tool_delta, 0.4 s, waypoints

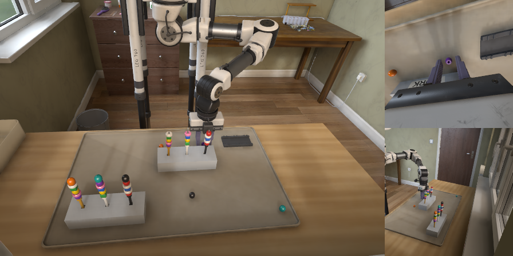R 69 562 607, 0 100 0, 99 0 11, 32. Base. Camera 1366, 3 63 77, 100 -5 0

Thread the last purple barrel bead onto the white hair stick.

R500500504500500500500 B500500500
